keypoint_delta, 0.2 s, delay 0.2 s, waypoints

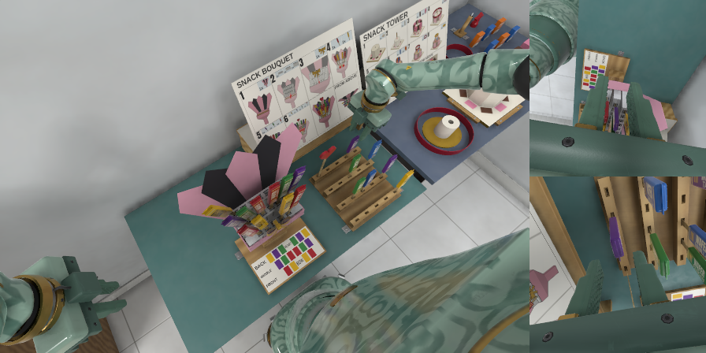R 249 737 496, -8 100 -5, 57 0 -82, 34. L -266 468 18, 14 98 12, -57 -1 82, 22. Base. Camera 905, -5 90 43, 100 5 0

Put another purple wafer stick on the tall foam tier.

R500503499500500502501501502 L499500500501501500502500500 B500500500
